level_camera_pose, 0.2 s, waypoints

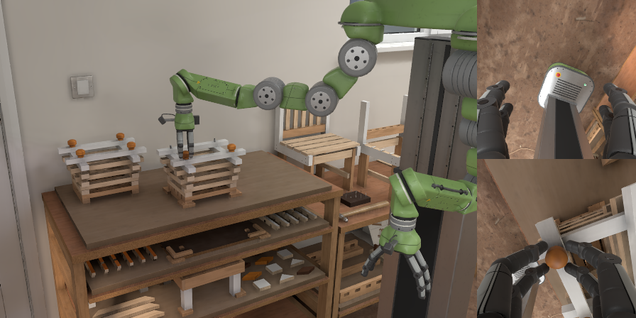R -187 544 1640, 0 100 0, -17 0 99, 23, tips 18 -19 147, 18 20 147, -18 19 146, -18 -19 147. L 401 681 1047, 0 100 0, -77 0 64, 126, tips 18 74 147, 18 -74 147, -18 -74 147, -18 74 147. Base. Camera 770, 0 33 95, 100 -1 0
R453636660500600500483500599023t500500500i500500500m500500500r500500500 L600670512500600500423500564126t500500500i500500500m500500500r500500500 B500500500

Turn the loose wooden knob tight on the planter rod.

R453636660500600500476500597023t500499500i500500501
